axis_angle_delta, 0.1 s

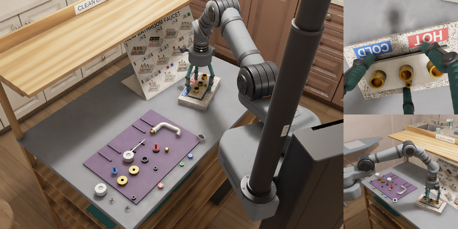R 669 27 50, 0 0 -100, 98 -22 0, 96. Base. Camera -472 540 1072, 68 -23 -70, -32 -95 0

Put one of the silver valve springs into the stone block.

position: 0.0 0.0 0.6; rotation: 0.80 0.60 -0.08 0.1
base: 0.0 0.0 0.0
